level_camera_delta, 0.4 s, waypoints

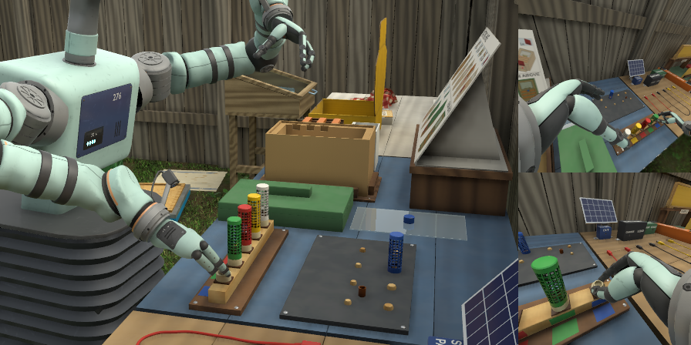R -61 448 965, 61 74 28, 48 -7 -87, 5, tips 16 27 104, 14 51 106, 6 37 55. L 43 165 1341, -37 62 -69, -92 -13 38, 81, tips 13 10 103, 18 -89 104, 3 -89 105. Base. Camera 1351, 0 29 96, 100 0 0

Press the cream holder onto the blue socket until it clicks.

R517487498501500501503t500498500i500501500m500500500 L501500498 B500500500
